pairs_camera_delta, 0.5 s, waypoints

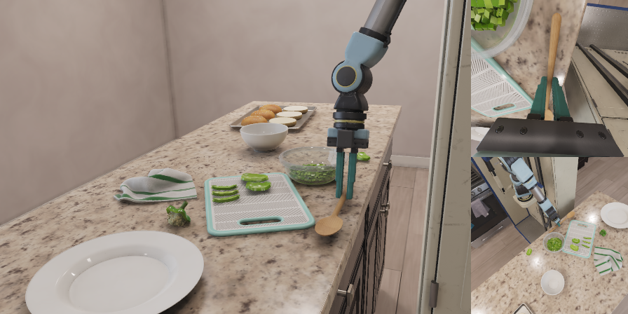R 234 77 913, -5 100 7, 91 7 -41, 10. Camera 393, -5 -95 -31

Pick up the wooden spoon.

position x=+19 y=-88 z=+22 rotation rx=+6.9 ry=+8.0 rz=-2.3 grip=-10
